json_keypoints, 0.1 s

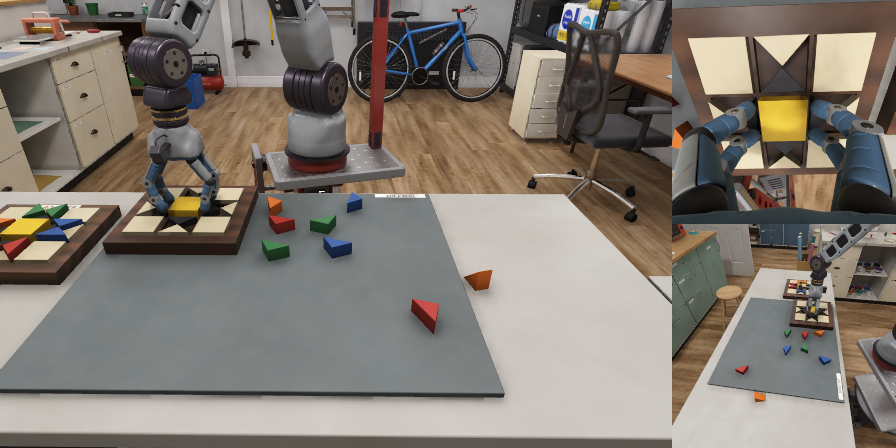R 604 -324 58, 2 0 -100, -27 -96 0, 61, tips 19 -39 146, 18 38 147, -18 38 147, -18 -38 147. Camera 1404 -242 443, -83 22 -50, 26 97 0
{"arm": {"points": [601.9, -324.2, 177.8, 614.7, -285.4, 57.9, 592.8, -363.3, 57.7], "thumb": [18.8, -38.8, 146.5], "index": [18.4, 38.1, 146.6], "middle": [-18.4, 38.2, 146.8], "ring": [-18.4, -38.5, 146.6]}}

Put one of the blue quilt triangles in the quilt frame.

{"arm": {"points": [601.6, -324.0, 177.9, 614.8, -284.0, 58.0, 592.1, -364.5, 57.8], "thumb": [18.8, -39.3, 146.5], "index": [18.4, 40.0, 146.6], "middle": [-18.4, 40.1, 146.8], "ring": [-18.4, -39.3, 146.6]}}
